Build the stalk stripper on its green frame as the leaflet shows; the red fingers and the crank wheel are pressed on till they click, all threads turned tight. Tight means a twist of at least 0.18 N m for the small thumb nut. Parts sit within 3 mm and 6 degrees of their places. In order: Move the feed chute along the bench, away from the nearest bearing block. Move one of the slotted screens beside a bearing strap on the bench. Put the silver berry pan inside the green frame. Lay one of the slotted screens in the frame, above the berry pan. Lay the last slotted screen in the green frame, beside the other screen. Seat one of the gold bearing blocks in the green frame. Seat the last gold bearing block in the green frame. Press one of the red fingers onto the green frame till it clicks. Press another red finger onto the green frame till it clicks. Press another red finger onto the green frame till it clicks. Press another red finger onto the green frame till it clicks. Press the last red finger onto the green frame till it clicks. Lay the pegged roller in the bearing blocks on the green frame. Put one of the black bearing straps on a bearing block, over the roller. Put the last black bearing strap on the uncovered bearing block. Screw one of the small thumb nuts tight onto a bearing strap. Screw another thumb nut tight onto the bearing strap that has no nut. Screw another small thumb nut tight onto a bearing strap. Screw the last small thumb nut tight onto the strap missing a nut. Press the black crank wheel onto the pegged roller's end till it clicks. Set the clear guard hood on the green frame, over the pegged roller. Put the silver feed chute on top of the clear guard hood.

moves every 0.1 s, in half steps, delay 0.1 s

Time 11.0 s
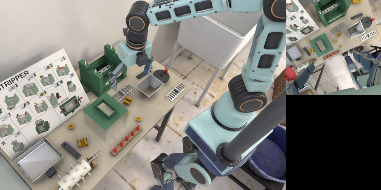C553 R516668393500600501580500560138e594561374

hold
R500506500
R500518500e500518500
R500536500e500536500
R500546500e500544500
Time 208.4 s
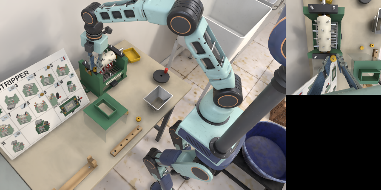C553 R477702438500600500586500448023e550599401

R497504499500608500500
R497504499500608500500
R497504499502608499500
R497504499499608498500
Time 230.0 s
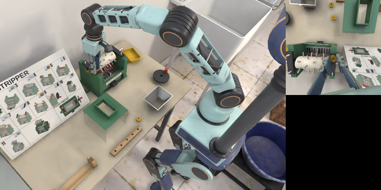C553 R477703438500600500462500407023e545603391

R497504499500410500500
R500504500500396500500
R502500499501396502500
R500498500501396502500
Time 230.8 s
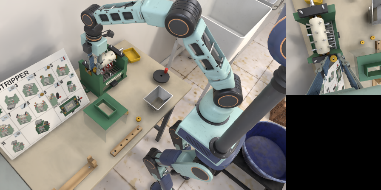C553 R477703438500600501586500449033e549600400

R500498500498396501500
R500500500498398501500
R500500500500396500500
R500500500500396500500
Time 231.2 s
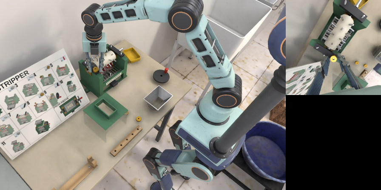C553 R477703438500600500597500524033e551599405

R500500500500396500500
R501500502500396500500
R500500500500398500500
R500500500500396500500
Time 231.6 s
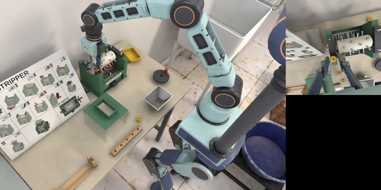C553 R477703438500600501542499591033e553599412

R500500500500396500500
R500500500498398501500
R500500500498398501500
R501500502500396500500
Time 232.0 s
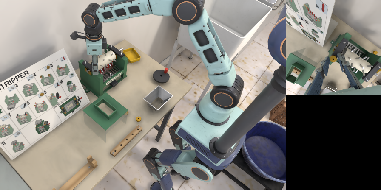C553 R477703438500600500466500594033e555600417

R502500499500396500500
R502500499500396500500
R501500502501396502500
R500500500501396502500
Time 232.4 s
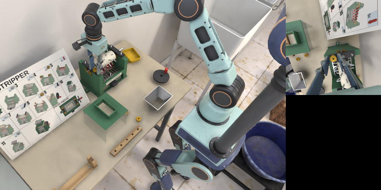C553 R477703438500600501409500541033e557601422

R500500500500398500500
R500500500500396500500
R498500501498396501500
R500500500498398501500
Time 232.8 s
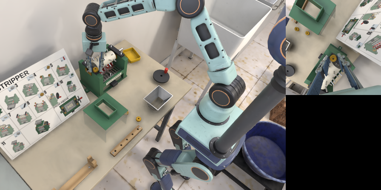C553 R477703438500600501406500465033e558603428

R501500502500412500481
R502500499500484500500
R499500498500562500500
R500500500500598500500
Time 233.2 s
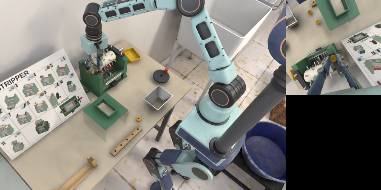C553 R477703438500600500417500444025e559604430

R500500500500604500500
R500500500501604497500
R500500500501604497500
R500500500501606497500
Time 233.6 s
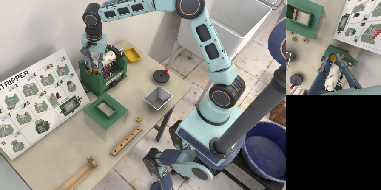C553 R477703438500600500402500518025e558602425

R500500500500604500500
R500500500500602500500
R500500500499604498500
R498500501501604497500
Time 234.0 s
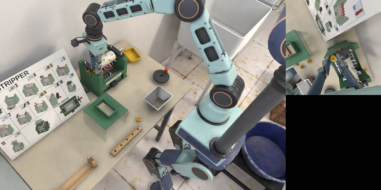C553 R477703438500600500452500588025e556600418

R497500499501604497500
R498500501500604500500
R498502501500604500500
R498502501500604500500
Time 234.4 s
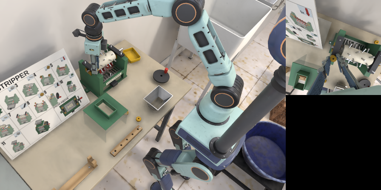C553 R477703438500600500519500598025e554599414

R498502501500604500500
R498502501500604500500
R498502501500604500500
R498502501500604500500
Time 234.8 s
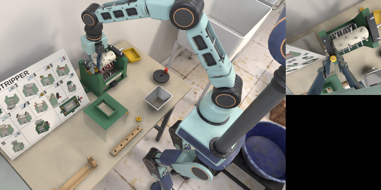C553 R477703438500600500588500547024e552599407

R498502501502604499500
R498502501502604499500
R498502501500604500500
R498502501500604500500
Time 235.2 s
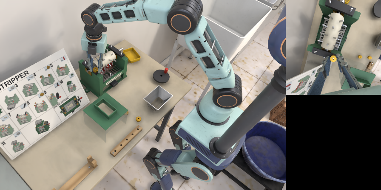C553 R477703438500600500596500471024e550600402

R498502501502604499500
R498502501502602499500
R498502501500606500500
R498502501500606500500
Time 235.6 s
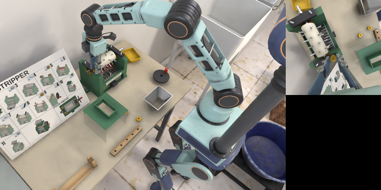C553 R477703438500600501555500417024e548600398

R500502500499604498500
R500502500500604500500
R500500500500488500500
R500500500500444500500
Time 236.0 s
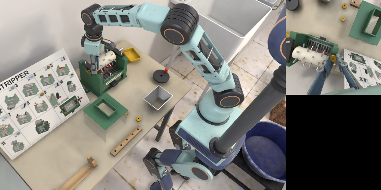C553 R477703438500600500492500400025e546602393

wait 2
R500500500
hold
R500500500500506500500
R500500500500514500500
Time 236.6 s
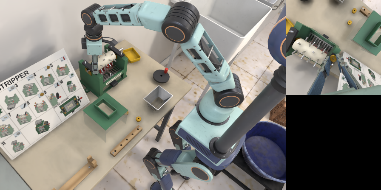C553 R477703438500600500514500401023e546601395

R500500500500520500500
R500500500500520500500
R500500500500516500500
R500500500500494500500
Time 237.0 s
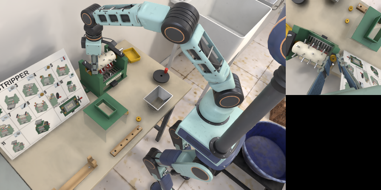C553 R477703438500600500504500400024e546602394

R500500500500490500500
hold
hold
hold
R500500500500500500510
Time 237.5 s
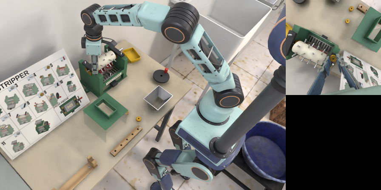C553 R477703438500600500507500400023e546602394

hold
hold
hold
R500488500
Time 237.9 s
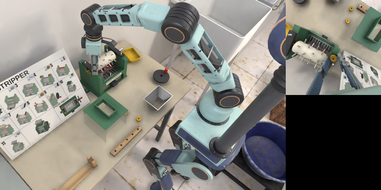C553 R477703438500600500507500400033e546602394

R502464499
R511448491500492500507
R525448481500480500500
R538464470500470500500
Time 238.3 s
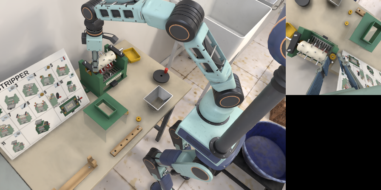C553 R480694436500600500513500401039e551597393

R544490466500466500500
R546510464500464500500
R546520464499464498500
R545522463499464498500
